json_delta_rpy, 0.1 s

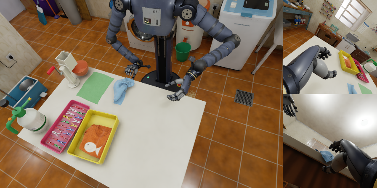R 380 -96 878, 99 9 -13, 13 1 99, 70, tips 15 5 124, 21 89 125, 4 89 125, -12 90 121, -27 92 108. L 553 253 1100, 42 -84 -34, -89 -45 0, 58, tips 15 -10 124, 21 -83 125, 4 -83 125, -13 -83 122, -27 -86 109. Base. Camera 1034 394 1879, -45 -30 -84, -38 92 -12

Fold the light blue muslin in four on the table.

{"right": {"position": {"x": 1.9, "y": 0.7, "z": -0.1}, "rotation": {"roll": -0.1, "pitch": -0.3, "yaw": -0.3}}}
